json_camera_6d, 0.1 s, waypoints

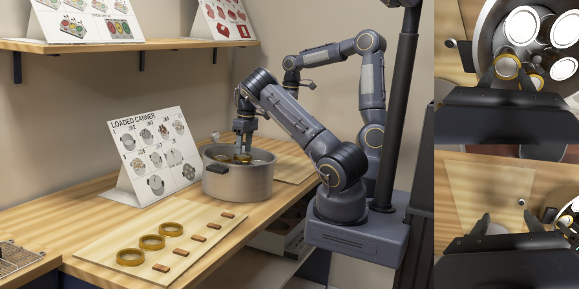R 285 -103 1977, -7 97 25, -33 21 -92, 76. L 98 20 1825, -7 97 25, -56 17 -81, 53. Base. Camera 613, 7 -97 -25
{"right": {"position": [0.285, -0.103, 1.977], "rotation": [0.942, 0.144, -0.304, -0.330, 0.214, -0.919], "gripper": 0.076}, "left": {"position": [0.098, 0.020, 1.825], "rotation": [0.823, 0.196, -0.534, -0.564, 0.169, -0.808], "gripper": 0.053}, "base": [0.000, 0.000, 0.000]}

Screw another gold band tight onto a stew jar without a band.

{"right": {"position": [0.285, -0.103, 1.976], "rotation": [0.942, 0.143, -0.304, -0.330, 0.215, -0.919], "gripper": 0.076}, "left": {"position": [0.098, 0.031, 1.828], "rotation": [0.829, 0.192, -0.525, -0.555, 0.171, -0.814], "gripper": 0.053}, "base": [0.000, 0.000, 0.000]}
